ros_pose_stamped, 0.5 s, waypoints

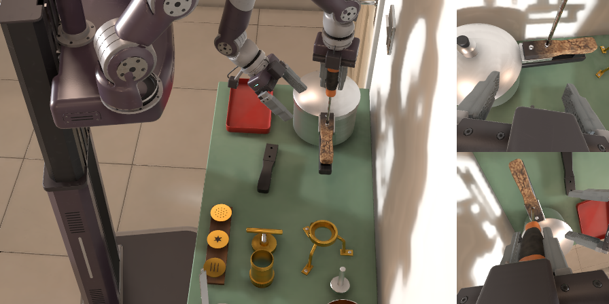R 512 -71 296, 0 -1 -100, -93 36 0, 30. L 434 -11 177, 66 -35 -67, -47 -88 -1, 94. Base. Camera 185 -1315 1534, 4 65 -76, 100 -9 -2
right_pose: {position: {x: 0.5115, y: -0.0705, z: 0.2956}, orientation: {x: 0.568, y: -0.823, z: 0.001, w: 0.003}}
right_gripper: {position: 0.0304}
left_pose: {position: {x: 0.4338, y: -0.0113, z: 0.1769}, orientation: {x: 0.886, y: -0.223, z: 0.394, w: 0.096}}
left_gripper: {position: 0.0940}
base: {forward: 0.0000, left: 0.0000, turn_left: 0.000}

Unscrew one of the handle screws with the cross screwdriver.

right_pose: {position: {x: 0.5089, y: -0.0701, z: 0.2938}, orientation: {x: 0.928, y: -0.372, z: 0.000, w: 0.000}}
right_gripper: {position: 0.0208}
left_pose: {position: {x: 0.4341, y: -0.0114, z: 0.1767}, orientation: {x: 0.887, y: -0.223, z: 0.394, w: 0.096}}
base: {forward: 0.0001, left: 0.0000, turn_left: 0.000}
